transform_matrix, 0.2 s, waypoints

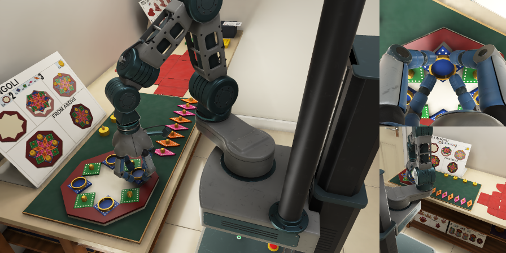R 367 100 54, 0 -1 -100, 35 94 -1, 38, tips 0 -28 157, 28 0 157, 0 29 157, -29 0 157. Base. Camera 7 636 665, 27 -76 -59, -95 -31 -4
matrix: -0.935 0.354 0.001 0.367 0.354 0.935 -0.007 0.100 -0.003 -0.006 -1.000 0.054; gripper: 0.038; thumb: 0.000 -0.028 0.157; index: 0.028 0.000 0.157; middle: 0.000 0.029 0.157; ring: -0.029 0.000 0.157
base: 0.000 0.000 0.000

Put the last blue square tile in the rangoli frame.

matrix: -0.933 0.359 0.001 0.367 0.359 0.933 0.002 0.101 0.000 0.002 -1.000 0.051; gripper: 0.023; thumb: 0.000 -0.019 0.154; index: 0.014 0.000 0.151; middle: 0.000 0.015 0.152; ring: -0.016 0.000 0.152
